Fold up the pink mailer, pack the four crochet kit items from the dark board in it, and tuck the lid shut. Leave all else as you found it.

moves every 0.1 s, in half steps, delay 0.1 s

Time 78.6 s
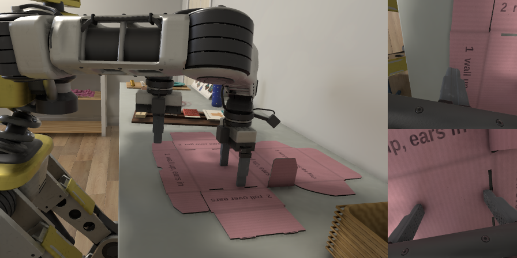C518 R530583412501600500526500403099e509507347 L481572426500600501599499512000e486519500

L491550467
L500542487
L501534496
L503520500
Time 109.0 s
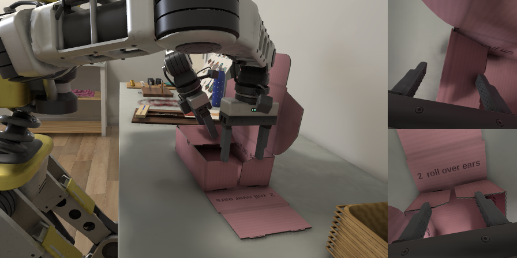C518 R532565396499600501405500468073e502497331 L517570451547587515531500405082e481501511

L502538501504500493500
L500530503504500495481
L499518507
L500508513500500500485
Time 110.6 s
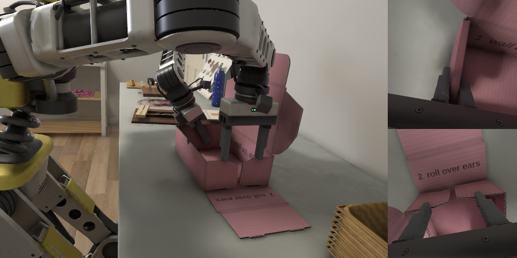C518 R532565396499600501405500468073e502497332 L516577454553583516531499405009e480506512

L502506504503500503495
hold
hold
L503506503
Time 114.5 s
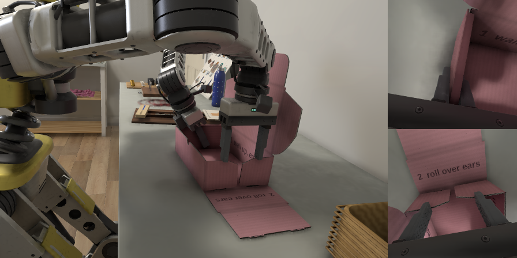C518 R532565396499600501405500468072e502497332 L515580454550585516532499405009e481508512

R497510495497500503503 L506522502
R498494487497494503503 L506518502
R507486467499470502500
R517480446500444500460
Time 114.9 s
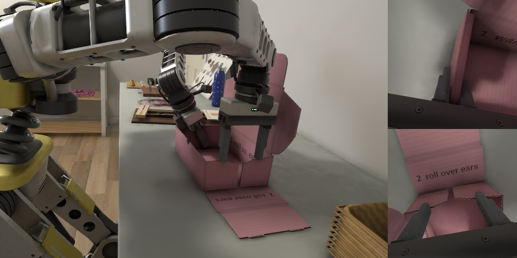C518 R531564394498600500407498464075e501497331 L515580454550585516531500405009e481508512

R522488430501424498460
R525500421501414498460
R526516420500412500460e469516453
R527530421500412500500e473518461
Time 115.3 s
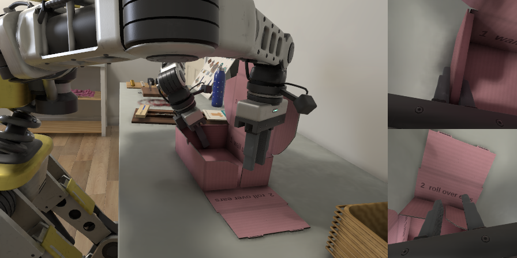C518 R535562379499600500441499419018e496499321 L516580454550585516531500405009e481508512

R530542421500410500500e476524467
R529552422498410499500e479526472
R527552428498410499500e482526477
R523550438500418500500e487522484
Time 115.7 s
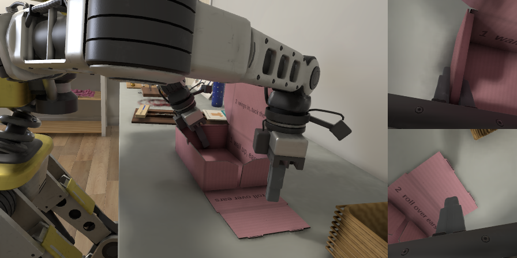C518 R541571362500600500502500400000e490504314 L516580454550585516531500405009e481507512

R516546459500450500500
R509544476
R506542490
R504536495
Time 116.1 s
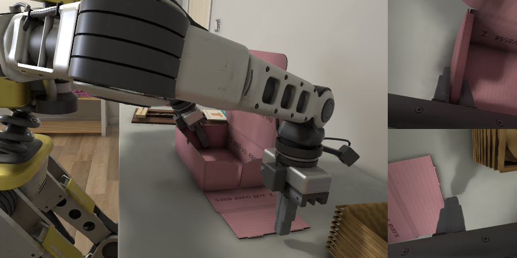C518 R544581354500600500532500405000e489508311 L516580454550585516531500405009e481507512

R502522501
R502508501500498500500
hold
hold
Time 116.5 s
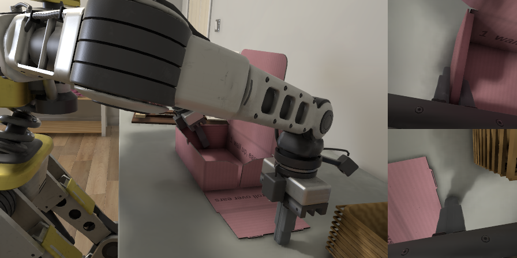C518 R544584353500600500533499405000e489509312 L516580454550585516531500405009e481508512

R495506512500502500500
R490506521
R488506524
R493504518
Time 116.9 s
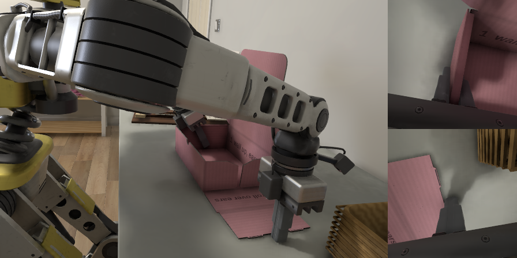C518 R543584355501600499532499405000e489509312 L516580454550585516531500405009e481508512

R495498512507500504500
R497490513518500507500
R496478515532500511500
R497472516541500514500
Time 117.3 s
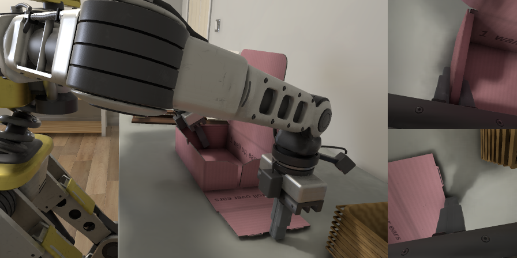C518 R543582356498600506531507405000e489509311 L516580454550585516531500405009e481507512

R496476517537498512500
R496482517526498509500
R495484519522498508500
R496486520522498508500e498514496
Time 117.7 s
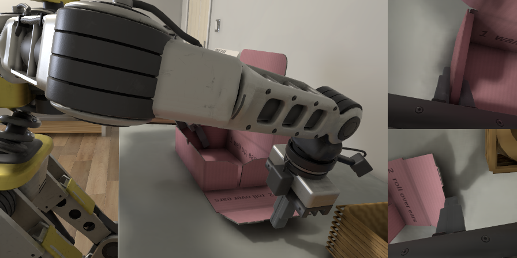C518 R542577357491595528530530409000e486511308 L516580454550585516531500405009e481507512

R496486520522498508500e494540495 Le505512494
R491484526522498508500e491548495
R486482535522500508500e494538498
R486486541516498506500e497522500
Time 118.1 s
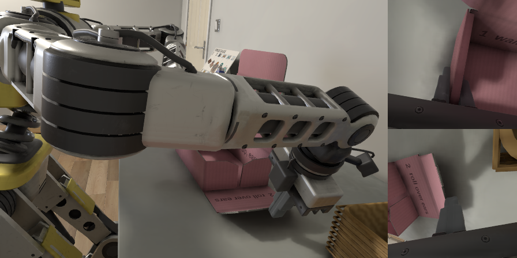C518 R541574361487590542528544415000e484517307 L516580454550585516531500405009e481508512

R489492541
R489474541497500500500
R488446542491500498500
R489432551484500491500
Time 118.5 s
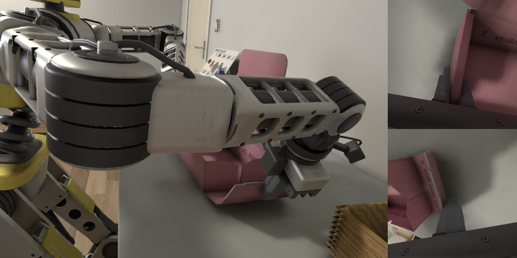C518 R539568368486588545528547416000e484519308 L516580454550585516531500405009e481508512

R488434561475502487500
R488444571470504480500
R487456578467504477500
R485472579469504474500
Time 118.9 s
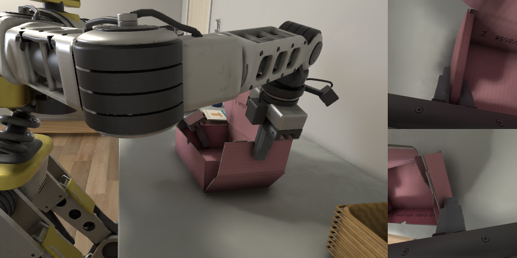C518 R536555381497596527531527409000e489514312 L516580454550585516531500405009e481508512

R487486578474504472500e545466556
R490496565478502474500e539476553
R497504550484500476522e529488543
R502516528494500479500e511498517
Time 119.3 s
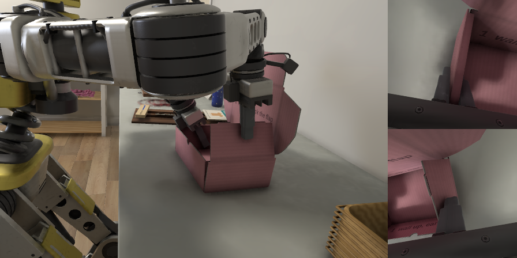C518 R533552396517598508532502405000e499508323 L516580454550585516531500405009e481508512

R507528511503500481540e496510492
R508538506507500482539
R507544511507500482535
R502546510507500482500
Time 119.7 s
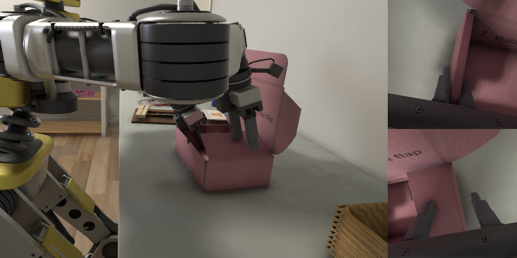C518 R534558399531595509531499405073e500509324 L516580454550585516531500405009e481507512

R500542506506500484504
R502542501506500484500
R502544501506500484497
R500546500506500484500
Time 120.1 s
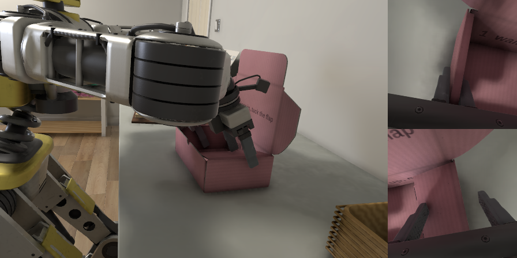C518 R534567400543589513531499405083e498514322 L516580454550585516531500405009e481508512

R500544500503500487482
R502538501502500491500
R503532497502500494481
R504522493
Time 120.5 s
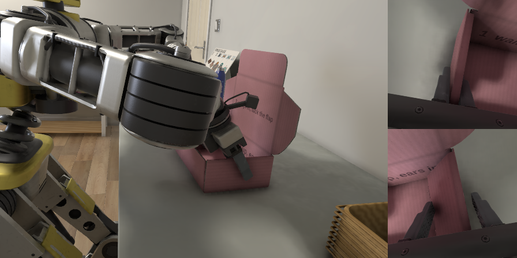C518 R533575401551585516531499405049e497519321 L516580454550585516531500405009e481508512

R506510487498500499485
R507504485
R507502488500500500490
R509502486499502502486
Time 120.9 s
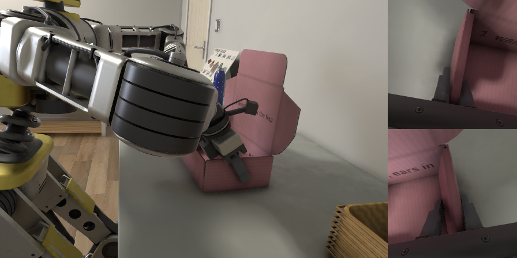C518 R534577399552584517532500405026e495521319 L516580454550585516531500405009e481507512

R509504486497502500490
R507504488494502498490
R507504488494502498490
R508506491494502498490
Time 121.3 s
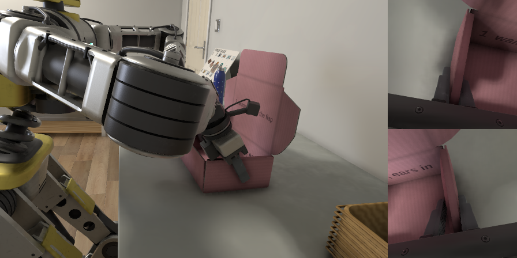C518 R534576398551584518532501405020e494521317 L516580454550585516531500405009e481507512

R508506491493502499490
R506506492494502500491
R506506492496500499491
R505506494496500499492
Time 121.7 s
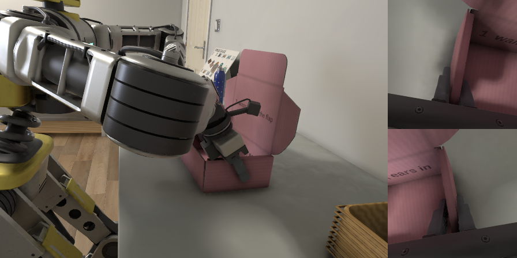C518 R534576397551584518531502405016e494520317 L516580454550585516531500405009e481508512

R505506494494502498492
R507506495494502500493
R505508497494500500494
R504506498496500499495
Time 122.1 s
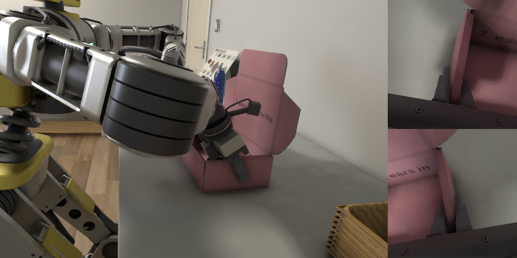C518 R534576397552584517531500405009e494520317 L516580454550585516531500405009e481508512

R503506500497500500495
R503506500500500500495
hold
hold
R503502500
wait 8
R502502501500500500508
hold
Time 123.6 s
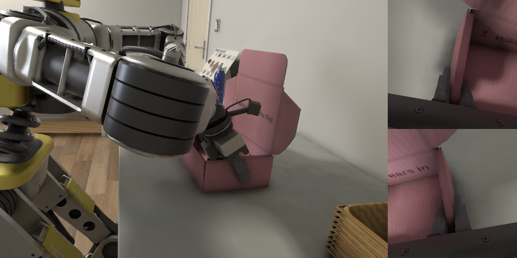C518 R534576397552584517531500405009e494520317 L516580454550585516531500405009e481508512

R503506500
R503514500
R503522500
R503530500
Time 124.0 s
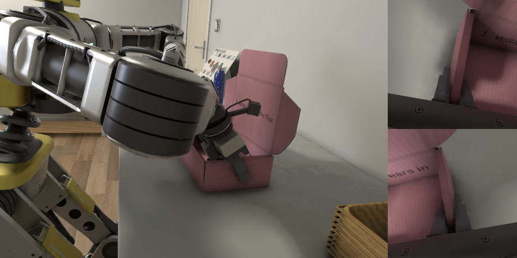C518 R534577397552584517531500405009e494521317 L516580454550585516531500405009e481508512

R503532500
R503534500
R501536498497498500500
R503536500
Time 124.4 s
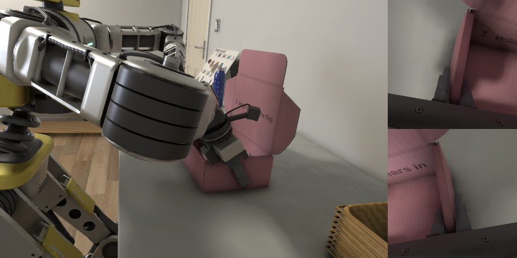C518 R535579397552584516531500405009e494522318 L516580454550585516531500405009e481508512

R503538500
hold
hold
hold
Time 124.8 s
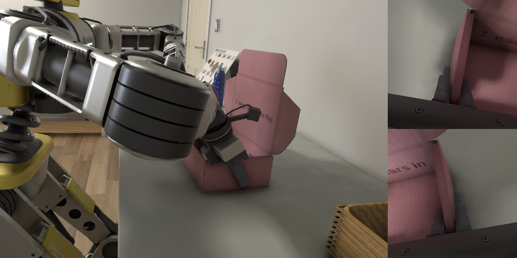C518 R534580397551585515531499405009e494522318 L516580454550585516531500405009e481508512

hold
R504518501501500496520 L505510504505500494521
R503494500500500500500 L503494505503500497500
R495452496494500516500 L495452503497500516500
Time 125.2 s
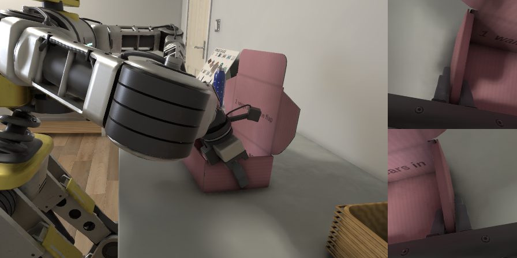C518 R534580397550585515531499405013e494522318 L516580454550585516531500405010e481507512

R488406493489502535500 L486408501489498535500
R480382483488510545500 L474392515481490544500
R480382470491524548500 L465406538480476543540
R491394448498548540500 L458438577480456533540
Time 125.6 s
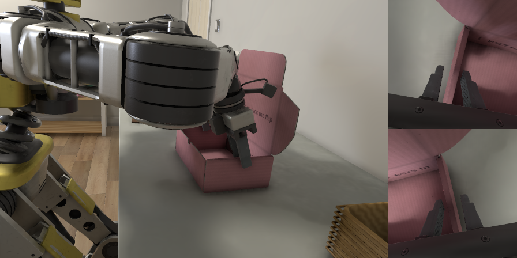C518 R532564394530595508527499404029e497512320 L513564455529595510534500406030e476499518

R502406429501570530500 L457468610485438521540
R510412422501584524500 L454486626487430518540
R517418428502586523500 L458490627487430515500
R530430449506586521500e494464500 L482500626490434512500e407516558
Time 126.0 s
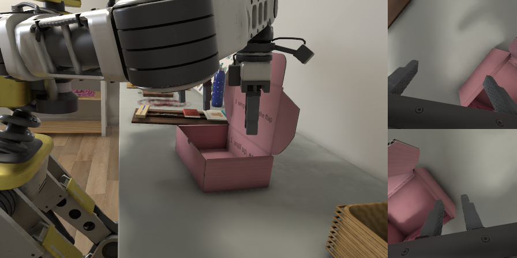C518 R532542381507600500481501402029e495504319 L503555476508600504568498427110e459498534

R543442474508586515500e502462513 L511510624495438509500e433514535
R554450495511586512500e512470526 L541522619498448506500e469516518
R559458505511584509500e520478532 L563532611500458503500e495514503
R552466507509572508500 L574538607500462500500
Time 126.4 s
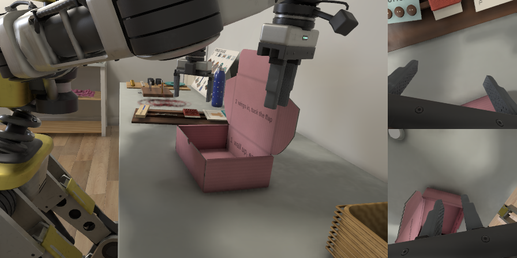C518 R540529374496600506426501433029e496497321 L505556502500600500593500464110e445502543

R542474506508556506500 L577538604501464498500
R523486504505532504500 L576538606503464500500
R509496502 L575536603503464500500
L566530589501468498500
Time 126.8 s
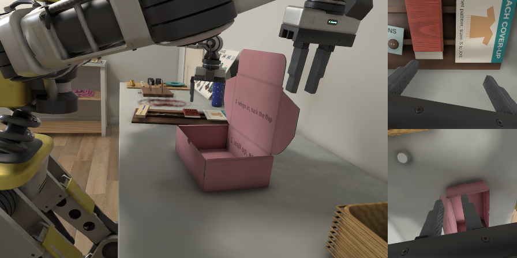C518 R549523375495599513405499469029e499494327 L520564525499600499600501492110e450505541

L553524568503476497500
L532514537503488497500
hold
hold
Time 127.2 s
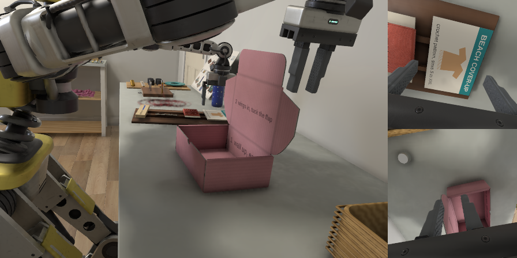C518 R549523375495599513405499469029e499494327 L531569540500600500599500510110e459508536

hold
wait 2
R498500499
L501498498
hold
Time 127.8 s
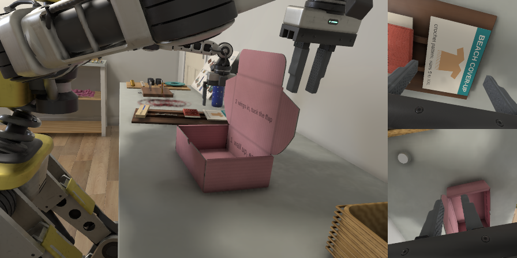C518 R549523375495599513405499469029e499494327 L531569540500600500600500510110e459508536

R499500502
hold
hold
L499530502
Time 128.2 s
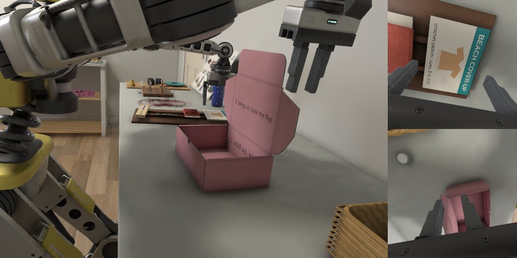C518 R549523375495599513405499469029e499494327 L531568540500600500600500510110e459508535

L497556503
L497560503
L500544503
L500526500
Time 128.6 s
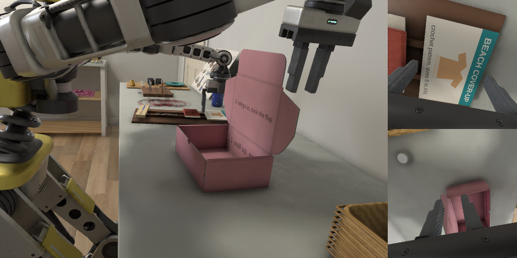C518 R549523376495599513405499469029e499494327 L531577540500600500600500510110e459512535

hold
hold
hold
L499500502500500500491
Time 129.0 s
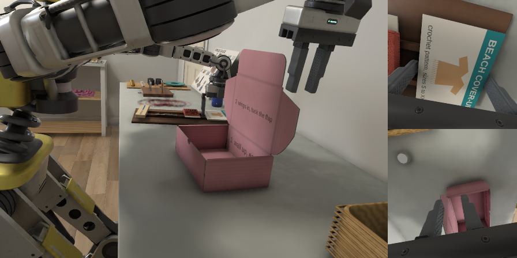C518 R549523375495599513405499469029e499494327 L531580540500600500600500510110e460513535

hold
L500500500
hold
L500496500
